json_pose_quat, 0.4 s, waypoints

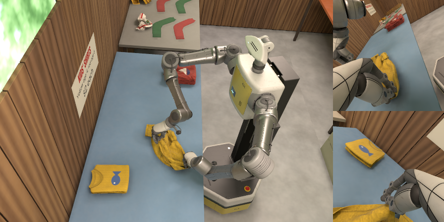R 611 62 123, 0 0 -100, 99 -17 0, 0, tips 21 62 128, 29 62 137, 5 47 130, -11 52 132. L 465 252 94, 1 -7 -100, -15 99 -7, 0, tips 19 -50 133, 28 -56 136, 5 -40 129, -11 -51 131. Base. Camera 877 1109 1590, -19 -64 -74, -97 23 4
{"right": {"position": [0.611, 0.062, 0.123], "rotation": [0.001, 0.765, 0.644, 0.000], "gripper": 0.000, "thumb": [0.021, 0.062, 0.128], "index": [0.029, 0.062, 0.137], "middle": [0.005, 0.047, 0.130], "ring": [-0.011, 0.052, 0.132]}, "left": {"position": [0.465, 0.252, 0.094], "rotation": [0.002, -0.075, 0.997, -0.033], "gripper": 0.000, "thumb": [0.019, -0.050, 0.133], "index": [0.028, -0.056, 0.136], "middle": [0.005, -0.040, 0.129], "ring": [-0.011, -0.051, 0.131]}, "base": [0.000, 0.000, 0.000]}

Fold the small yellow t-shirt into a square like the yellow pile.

{"right": {"position": [0.647, 0.048, 0.163], "rotation": [-0.001, 0.714, 0.700, 0.003], "thumb": [0.023, 0.087, 0.110], "index": [0.020, 0.033, 0.122], "middle": [0.005, 0.045, 0.129]}, "left": {"position": [0.474, 0.227, 0.138], "rotation": [0.004, -0.091, 0.995, -0.025], "thumb": [0.024, -0.089, 0.107], "index": [0.017, -0.026, 0.120], "middle": [0.005, -0.038, 0.128], "ring": [-0.012, -0.052, 0.131]}}
